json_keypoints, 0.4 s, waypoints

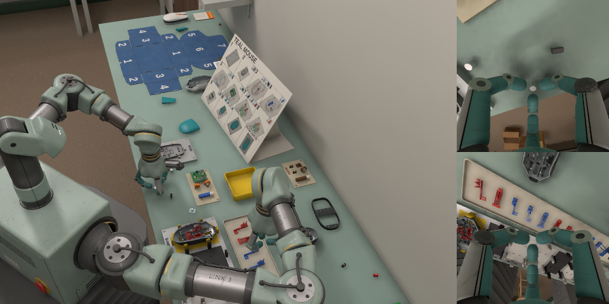R 374 -378 134, 1 0 -100, -65 -76 -1, 13, tips 0 -14 132, 12 7 132, -13 7 133. L 438 66 10, 0 0 -100, -54 -84 0, 22, tips 0 19 133, 16 -9 133, -16 -9 133. Base. Camera -284 -684 1175, 60 39 -70, 55 -83 1
{"right": {"points": [373.4, -378.4, 254.1, 384.7, -365.5, 134.3, 363.5, -390.2, 134.0], "thumb": [0.0, -14.2, 132.0], "index": [12.4, 6.8, 132.1], "middle": [-12.8, 7.0, 132.5]}, "left": {"points": [437.7, 66.2, 130.2, 426.2, 48.1, 10.3, 448.8, 83.6, 10.2], "thumb": [0.0, 19.2, 132.9], "index": [16.5, -9.5, 132.7], "middle": [-16.5, -9.5, 132.8]}, "base": [0.0, 0.0, 0.000]}

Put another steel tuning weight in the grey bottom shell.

{"right": {"points": [373.4, -378.4, 254.2, 384.9, -365.4, 134.3, 363.5, -390.4, 134.0], "thumb": [0.0, -13.7, 132.1], "index": [12.5, 6.3, 132.2], "middle": [-12.3, 6.9, 132.5]}, "left": {"points": [437.9, 65.9, 128.0, 428.1, 50.3, 8.1, 447.5, 80.8, 8.0], "thumb": [0.0, 14.2, 132.9], "index": [12.5, -7.5, 132.8], "middle": [-12.5, -7.5, 132.8]}, "base": [0.0, 0.1, 0.000]}
